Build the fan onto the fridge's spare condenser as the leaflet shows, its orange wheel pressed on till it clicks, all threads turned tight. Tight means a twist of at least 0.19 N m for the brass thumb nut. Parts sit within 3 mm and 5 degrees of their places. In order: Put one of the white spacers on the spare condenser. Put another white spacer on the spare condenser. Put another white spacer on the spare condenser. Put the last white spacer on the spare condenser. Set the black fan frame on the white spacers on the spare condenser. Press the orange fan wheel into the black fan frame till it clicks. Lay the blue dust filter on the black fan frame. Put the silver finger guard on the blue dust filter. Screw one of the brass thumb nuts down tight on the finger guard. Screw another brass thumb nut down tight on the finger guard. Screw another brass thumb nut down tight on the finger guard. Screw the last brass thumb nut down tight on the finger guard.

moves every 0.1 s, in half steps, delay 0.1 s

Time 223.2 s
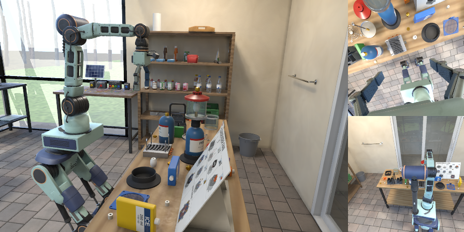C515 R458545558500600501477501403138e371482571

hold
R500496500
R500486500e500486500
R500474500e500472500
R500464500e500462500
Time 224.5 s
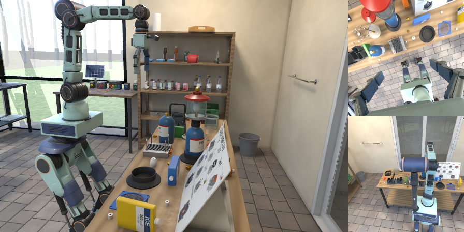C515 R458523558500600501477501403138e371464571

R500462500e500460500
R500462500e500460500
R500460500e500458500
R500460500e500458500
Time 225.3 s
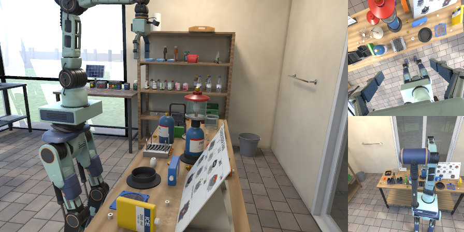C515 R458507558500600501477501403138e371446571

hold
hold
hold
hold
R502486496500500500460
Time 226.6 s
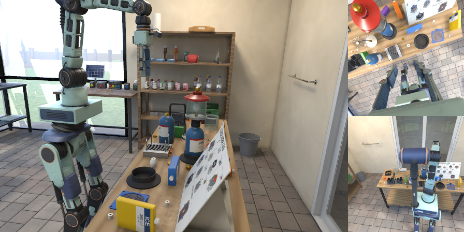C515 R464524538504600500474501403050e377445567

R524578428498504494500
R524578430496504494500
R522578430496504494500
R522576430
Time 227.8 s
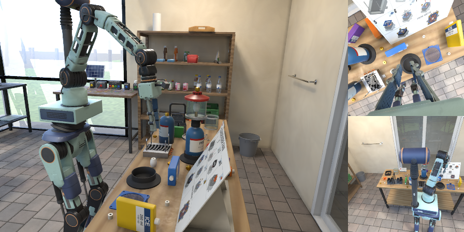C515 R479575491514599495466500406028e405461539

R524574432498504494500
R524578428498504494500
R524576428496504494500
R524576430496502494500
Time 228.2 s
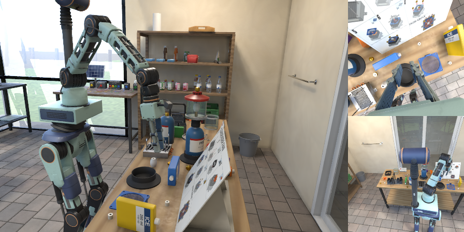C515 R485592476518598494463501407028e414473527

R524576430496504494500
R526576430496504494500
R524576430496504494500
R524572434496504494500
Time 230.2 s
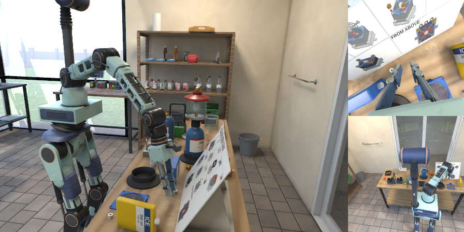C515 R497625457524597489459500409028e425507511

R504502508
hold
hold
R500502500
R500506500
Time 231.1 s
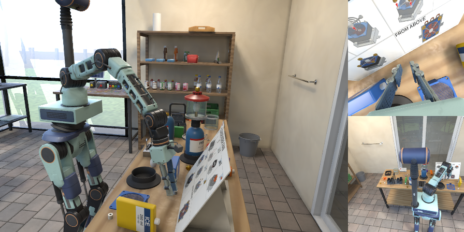C515 R498627458523597489459500409028e426508512

R500512500
R500512500
R500510500
R500510500
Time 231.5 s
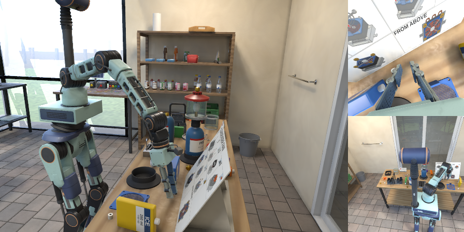C515 R498629458523597489459500409028e427510511

R500512500
R500512500
R500512500
R500512500
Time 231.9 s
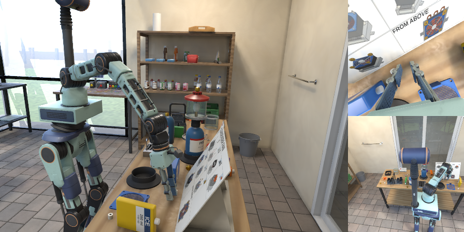C515 R498632458523597489459500409028e427512511

R500510500
R500510500
R500500500
hold
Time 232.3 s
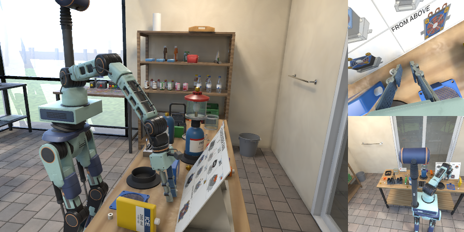C515 R497633458524597489459500409028e427513511

hold
hold
hold
hold
R500498500500500500481
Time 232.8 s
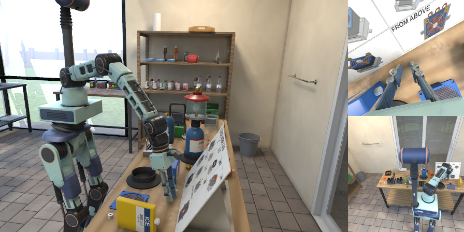C515 R497633458523597489459500409028e427512511

hold
hold
hold
hold
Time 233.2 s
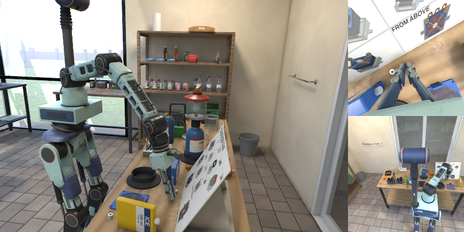C515 R497633458523597489459500409008e427512511

hold
R500500500500500500520
hold
hold
hold
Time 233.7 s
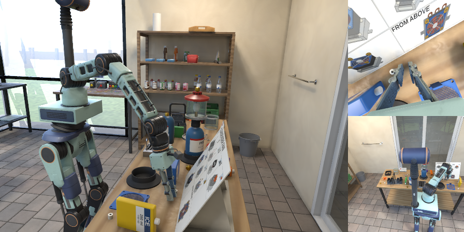C515 R497633458523597489459500409025e427512511

hold
hold
R500494500
R500482500
R500468500
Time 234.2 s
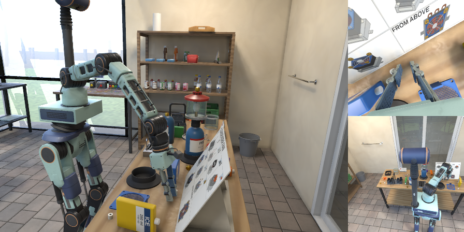C515 R497632458523597489459500409028e427512511

R500454500
R500450498
R500460498
R500478500
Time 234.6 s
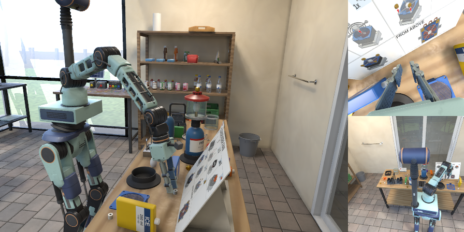C515 R498622458524597489459500409028e426506512

hold
R500500500
hold
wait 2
R506504512
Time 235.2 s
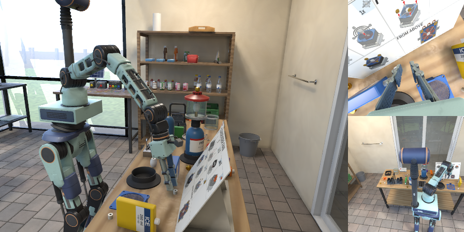C515 R497621458523597489459500409028e425504513

R512510526
R518520544
R522528554
R516540542
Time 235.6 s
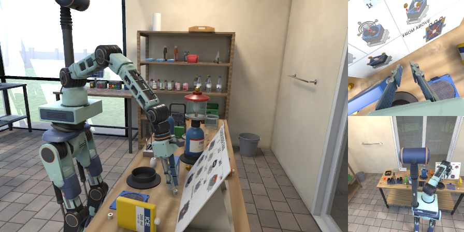C515 R500623463523597490459500409028e428504515

R508542516
R502536504
R500520500
R500508500
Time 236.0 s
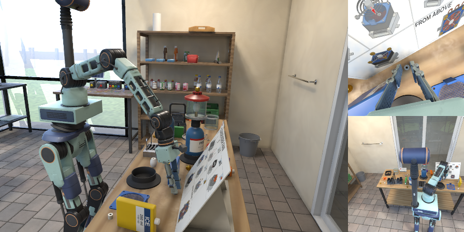C515 R502631469523597489459500409028e431508517

hold
R500500500
R500500500500500500481
R500500500
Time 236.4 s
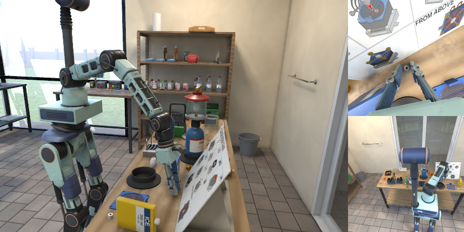C515 R502633469523597489459500409028e431509517

hold
hold
hold
hold
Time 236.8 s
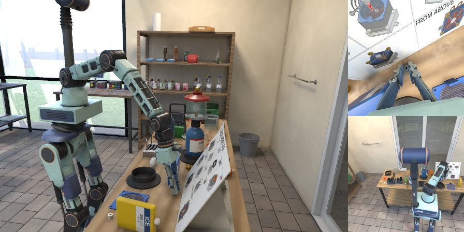C515 R502633469523597489459500409016e431509517

hold
R500500500500500500504
hold
hold
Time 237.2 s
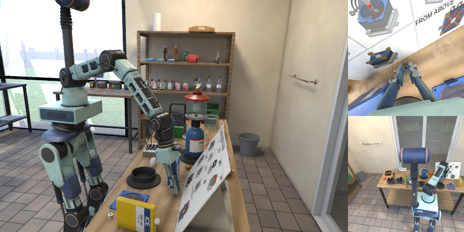C515 R502633469523597489459500409016e431509517

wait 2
R500486500
R500466500
R498440504
R498418512
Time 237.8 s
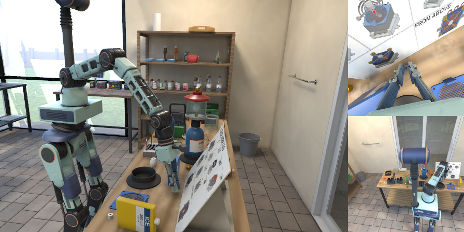C515 R502629469523597489459500409016e431506517

R496406526500498500500
R494406540500496500500
R490432566502494500500
R488464590502492502500
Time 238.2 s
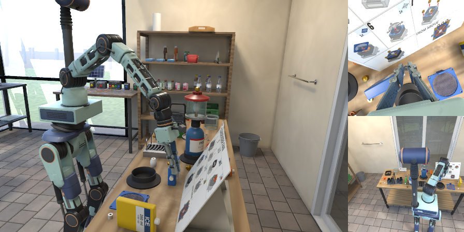C515 R501610474524596489460500408016e426490523

R486484604500490502500
R484490608500490500500
R482492608502492500500
R484494606502492502500
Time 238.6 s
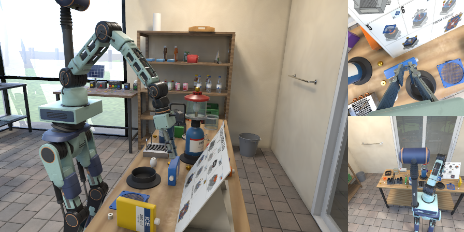C515 R498604496525596491467500406016e423478534

R484494608502490502500
R484494608500490500500
R484492606500490500500
R484492606502490502500
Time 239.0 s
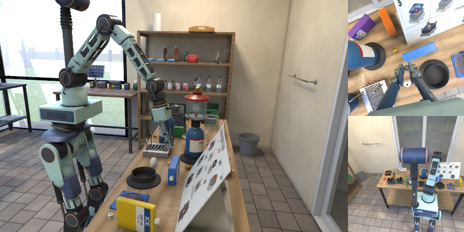C515 R494603519526596493473500404016e422470546

R484492606502490502500
R484494608500492500500
R484494602500492500500
R486496590502492500500
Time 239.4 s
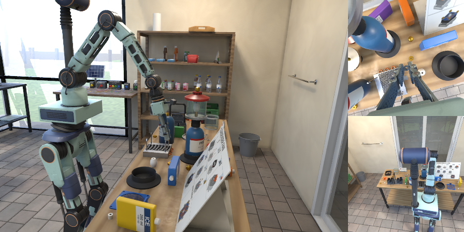C515 R490601543526596494480500402016e420464559

R490508558
R496518528
R500516510500498502500
R500508502500498500500
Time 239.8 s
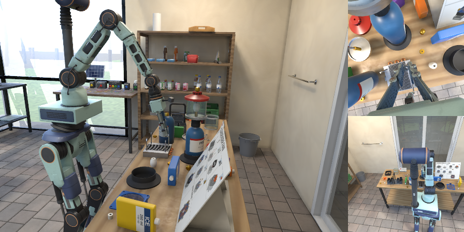C515 R488603556526596496483500401016e420463566

hold
hold
R502500500
hold
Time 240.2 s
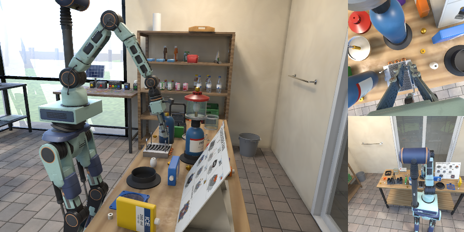C515 R488604556526596496484500401016e420464566

hold
hold
R500504500
R502508498
R504510498
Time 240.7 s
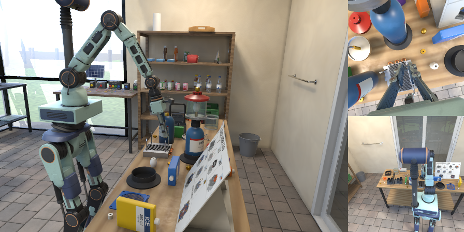C515 R488604557526596496484500401016e421464566

R502510498
R500510500
R500510500
R500512500
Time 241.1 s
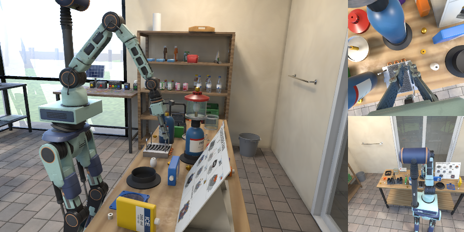C515 R489606556526596496484500401016e422465565

R500512500
R500512500
R500512502
R500512502
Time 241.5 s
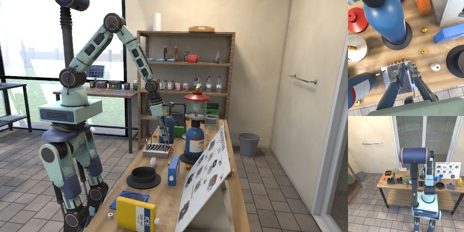C515 R489609556526596496484500401016e424467565

R500512502
R498510502
hold
hold
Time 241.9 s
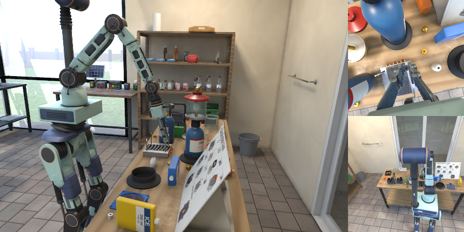C515 R489610556526596496484500401016e425468565

R498518502
R498530502
R498548502
R498564502
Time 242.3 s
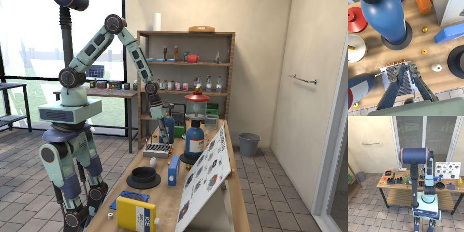C515 R489611556527596495484500401017e426468565

R498564502
R500550502
R500524502
R500512502500500500511
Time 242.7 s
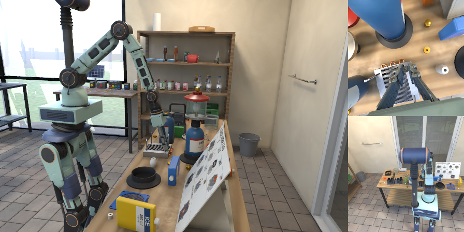C515 R489622556526596496484500401015e432475564

R500506502
hold
R500500500
hold
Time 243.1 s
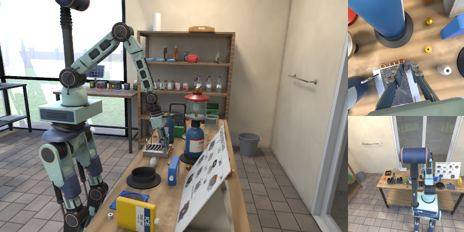C515 R489624556526596496484500401026e433477564

hold
R500486500
R500468500
R500442500
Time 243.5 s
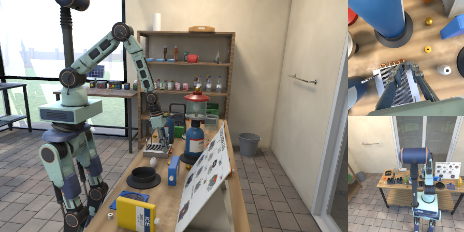C515 R489623556526596496484500401026e433476564

R498422496
R492416476500506502500
R482426452500512504500
R474460426502518506500
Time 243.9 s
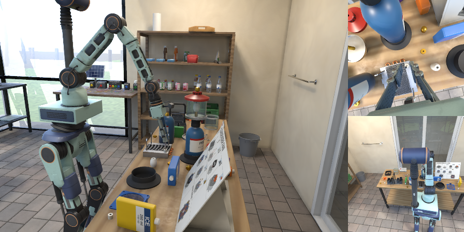C515 R488607554526596495482500402026e423466565

R468490406502522506500
R466508398502524506500
R464514398502524506500
R464516396502524506500
